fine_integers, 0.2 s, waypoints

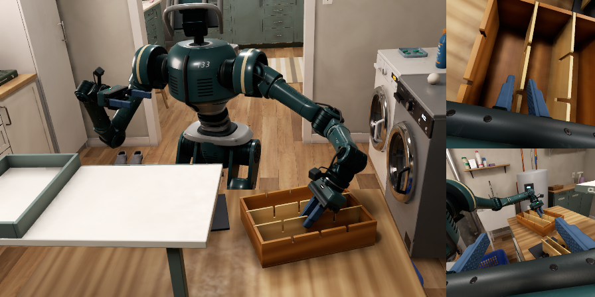R 354 -67 1177, -4 100 -7, 100 5 9, 110. L 477 529 926, 36 -48 -80, -80 -60 0, 22. Base. Camera 1417 771 1632, -80 -41 -44, -42 90 -7
35355,-6682,117671,-11819,-13456,-12070,11000,47722,52943,92645,24547,-12183,8096,2168,0,0,0

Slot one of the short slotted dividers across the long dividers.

35352,-6684,117673,-11819,-13456,-12070,11000,47721,52943,95545,24542,-12199,8109,2168,1,-4,1
